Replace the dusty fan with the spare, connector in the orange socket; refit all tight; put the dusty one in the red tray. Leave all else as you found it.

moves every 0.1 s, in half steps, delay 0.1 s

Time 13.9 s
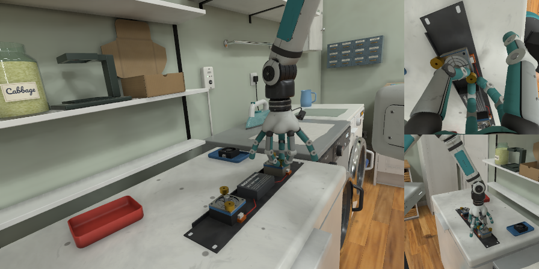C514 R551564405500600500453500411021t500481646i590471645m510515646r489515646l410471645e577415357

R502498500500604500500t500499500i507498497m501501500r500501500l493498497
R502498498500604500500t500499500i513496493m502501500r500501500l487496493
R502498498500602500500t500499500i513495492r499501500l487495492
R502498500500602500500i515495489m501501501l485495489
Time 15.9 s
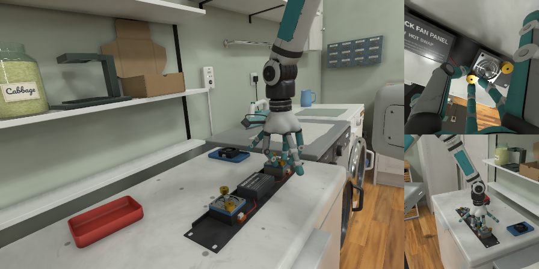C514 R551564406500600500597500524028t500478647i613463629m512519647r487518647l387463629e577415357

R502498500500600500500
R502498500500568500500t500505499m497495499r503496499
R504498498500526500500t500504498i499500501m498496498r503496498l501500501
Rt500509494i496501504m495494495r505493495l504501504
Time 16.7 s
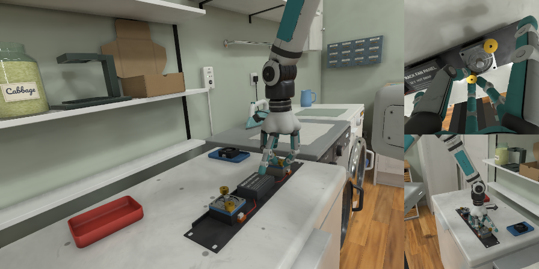C514 R551564405500600500590500456016t500484646i607465634m510513646r491513646l393465634e577415357

R502496500500444502500i494502505m492489493r507489493l506502505
R504496500500410500500i495502504l505502504
R502496498500398500500i497501502m494488493l503501502
R502496498500396500500
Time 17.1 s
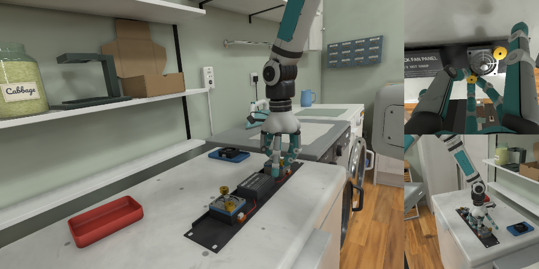C514 R551564406500600500600500493016t500484646i601467639m508514646r490512646l399467639e577415357

R502496498500396500500
R502496498500396500500
R502496498500396500500
R502496498500398502500
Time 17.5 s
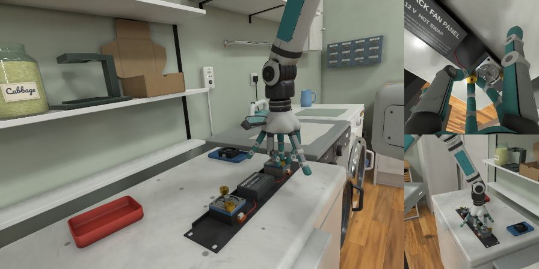C514 R551564406500600500574500567016t500485646i597469642m509514646r490512646l403469642e577415357

R502496498500398502500m495488493r509490493
R504496498500396500500
R502496498500396500500
R502496498500396500500
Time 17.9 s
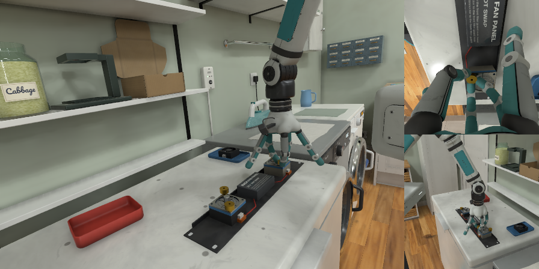C514 R551564406500600500505500600016t500485646i597469642m509514646r490512646l403469642e577415357

R502496498500396500500
R502496498500396500500
R502496498500398500500
R502496498500398500500
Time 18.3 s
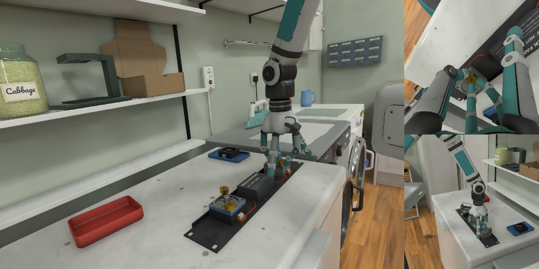C514 R551564406500600500431500573016t500485646i597469642m509514646r490512646l403469642e577415357

R502496498500396500500t500514492r510491493
R502496498500396500500
R502496498500396500500
R502496498500396500500
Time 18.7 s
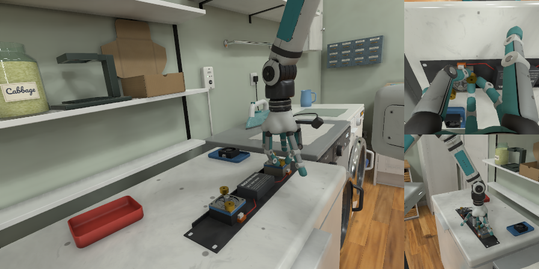C514 R551564406500600500400500502016t500485646i597469642m509514646r490512646l403469642e577415357

R502496498500398502500
R504496498500398502500
R504496498500396500500
R502496498500396500500
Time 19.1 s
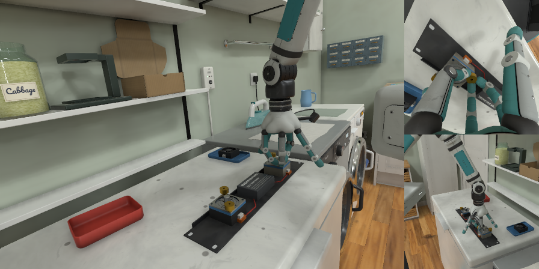C514 R551564406499600500428499430016t500484646i597469642m509514646r491512646l403469642e577415357

R502496498500396500500t500510494i502499499m497492495r506494495l498499499
R504496498502396500500t500503499i501500500m499498499r502498499l499500500
R504496498502412500500t500499500m500501500r499500500
R504496498500486500500i499500501r500501500l501500501
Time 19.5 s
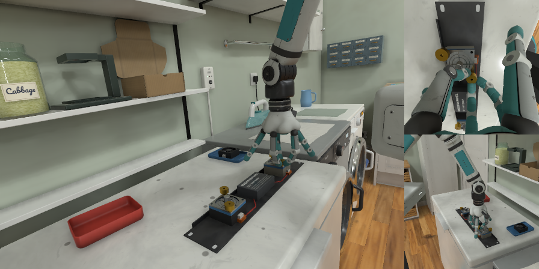C514 R551564406500600500500500400017t500484646i598468642m510514646r490513646l402468642e577415357

R502498500500564500500t500500499m501501500r500501500
R502498500500598502500t500500499r500501500
R502498498500604502500t500497499i502500499m502503500r497503499l498500499
R504498498500604500500t500496499m502502500r497503499
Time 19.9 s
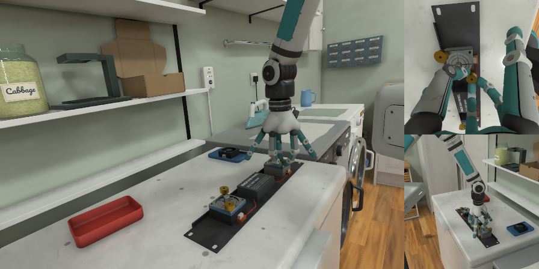C514 R551564406500600500474500404020t500482647i596468642m510515646r490515647l404468642e577415357

R502498500500602500500t500497500i504499497l496499497
R502498500500602500500i507497495l493497495
R502498498498604500500i509497493l491497493
R502498498498604500500i508497494m501500500l492497494
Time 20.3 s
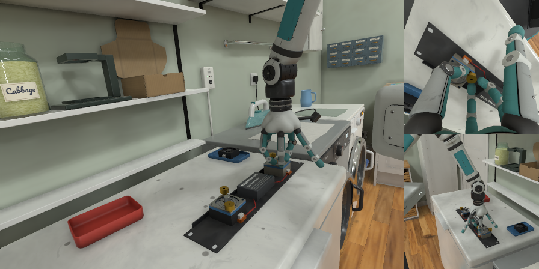C514 R551564406500600500413500451027t500478646i599468641m512517646r487517646l401468641e577415357

R502498500500604500500i510497492l490497492
R502498500500602500500
R502498500500602500500i507498494l493498494
R502498500500604500500i504499496l496499496
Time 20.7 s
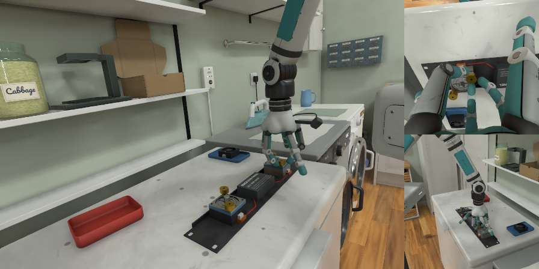C514 R551564405500600500404500528027t500478646i609465633m513517646r487518646l391465633e577415357

R502498498500604500500
R504500498500604500500r499500501
R504500500500604500500
R502498500500602500500r498501501
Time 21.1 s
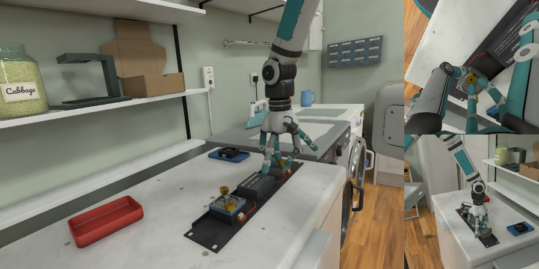C514 R551564405500600500454500589026t500478646i612464630m513517646r488517645l388464630e577415357

R502498500500602500500
R502498498500604502500
R502498498500604502500
R504498500500602500500m500501500
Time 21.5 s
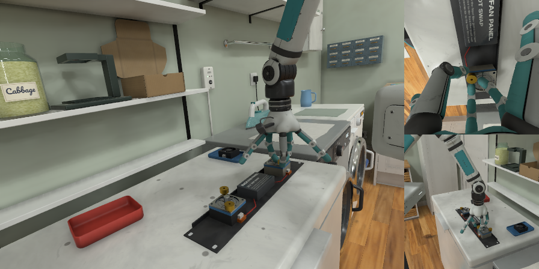C514 R551564405500600500531500595028t500478646i612464629m513517646r487518646l388464629e577415357

R504500500500602500500m500503501
R502500500500604500500r501500500
R502498498500604500500
R502498498500602500500
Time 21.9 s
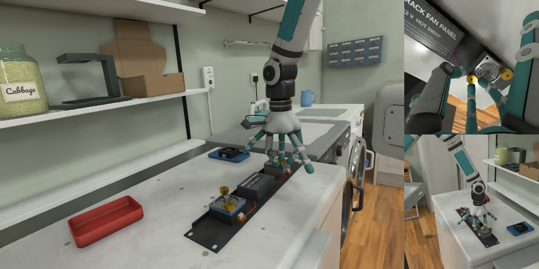C514 R551564406500600500590500545028t500478646i612464629m513518646r487518646l388464629e577415357

R502498498500602500500t500504500m498497500r502497500
R502498498500602500500m497496500r503496500
R502498500500572500500t500504500
R504498500500530500500
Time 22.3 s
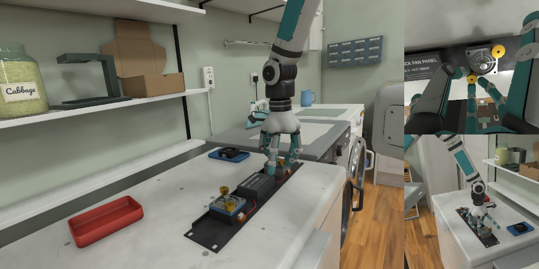C514 R551564405500600500595500468023t500481646i612464629m512516647r489516647l388464629e577415357

Rt500504498i499500501m498497498r502497498l501500501
R502498498t500510495i495501504m495493495r505493495l505501504
R502498498500498500500t500513493i494502505m493491494r507490494l506502505
R502496498500468500500i494502505l506502505
